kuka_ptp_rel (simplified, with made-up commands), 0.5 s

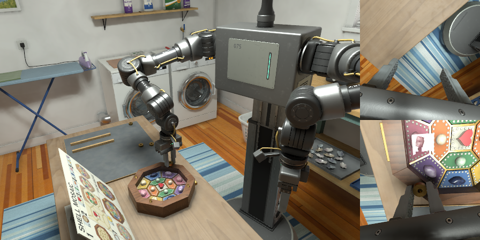R joints 79 28 -111 113 -69 -19 90, 414 -194 73, 0 0 -100, 99 -11 0, 25. L joints 104 49 -116 124 -70 -1 -86, 430 317 214, 1 -3 -100, -93 -36 0, 80. Torso joints 810. Base. Camera 1020 529 763, -61 -65 -46, -71 70 -5

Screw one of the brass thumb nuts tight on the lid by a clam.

R: PTP_REL {A1 -2.25, A2 0.63, A3 3.48, A4 -0.75, A5 -2.72, A6 -0.30, A7 56.25}
R: GRIP(0.0)
L: PTP_REL {A1 -0.14, A2 -0.03, A3 -0.04, A4 -0.07, A5 0.08, A6 -0.13, A7 -0.05}
SET_torso({t1 1.0})
